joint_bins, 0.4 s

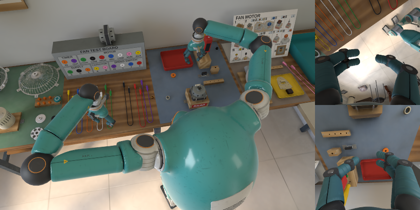R joints 92 67 -63 97 94 -95 -25, 509 -240 183, 1 -1 -100, 25 97 0, 40, tips 0 -28 145, 12 28 146, -12 28 146. L joints 84 109 -61 134 -71 84 -93, 317 345 202, -1 0 -100, -76 -65 1, 32, tips 0 25 130, 12 -24 131, -12 -24 131. Torso joints 454. Base. Camera -188 284 1068, 48 -20 -85, -40 -92 -1

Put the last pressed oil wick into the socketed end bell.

125 98 113 150 113 143 175 62 128 131 127 128 125 127 128 125 127 128 128 128 128 128 128 128 65 128 128 128 128 128 128 128 128 128 128 128 128 128
